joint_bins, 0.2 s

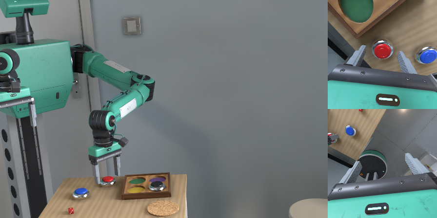R joints 81 51 -61 101 -91 113 -132, 579 -310 276, 0 0 -100, 0 -100 0, 110. L joints 75 10 -87 74 75 -86 68, 637 -28 32, 0 0 -100, 7 -100 0, 80. Torso joints 614. Camera 1919 -841 669, -73 63 -26, 66 75 -6

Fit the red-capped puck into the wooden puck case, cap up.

128 128 128 128 128 128 128 255 126 127 127 126 126 130 127 177 128
